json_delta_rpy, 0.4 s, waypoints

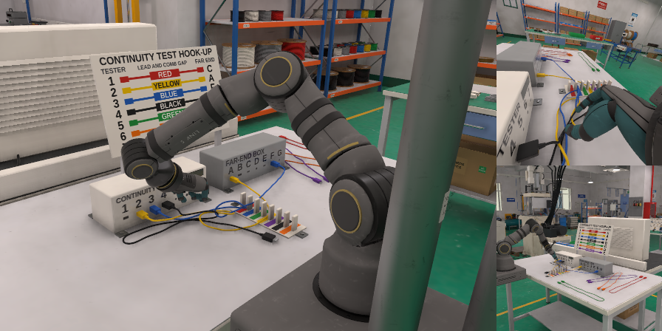R 514 -27 70, 45 -34 -82, -60 -80 0, 16, tips 12 19 104, 12 60 106, 5 36 62. Base. Camera -200 564 525, 63 -68 -37, -73 -68 3

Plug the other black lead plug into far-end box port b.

{"arm": {"position": {"x": -38.3, "y": -19.5, "z": -2.2}, "rotation": {"roll": 1.1, "pitch": 2.2, "yaw": -34.0}, "thumb": {"thumb_x": -0.5, "thumb_y": -0.4, "thumb_z": 0.1}, "index": {"index_x": -0.1, "index_y": -0.4, "index_z": 0.0}, "middle": {"middle_x": -0.4, "middle_y": 0.2, "middle_z": -0.1}}, "base": {"forward": 0.1, "left": 0.0, "turn_left": 0.0}}
